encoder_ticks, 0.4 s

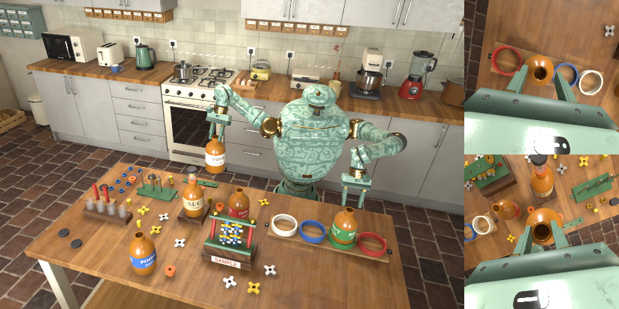R joints 58 129 -19 110 149 -107 -117, 335 -532 361, 34 -19 -92, -45 -89 2, 37. L joints 120 16 -92 75 -121 96 17, 647 50 232, 38 -9 -92, -24 -97 0, 54. Torso joints 220. Base. Camera 1628 -477 1106, -84 2 -54, 1 100 2
2704,3513,1834,3301,3747,835,721,37,3417,2235,996,2907,676,3142,2245,54,220,0,0,2048

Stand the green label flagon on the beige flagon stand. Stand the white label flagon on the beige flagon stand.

2531,3513,2075,3288,3850,847,658,0,3435,2230,998,2893,687,3157,2228,54,221,0,0,2048
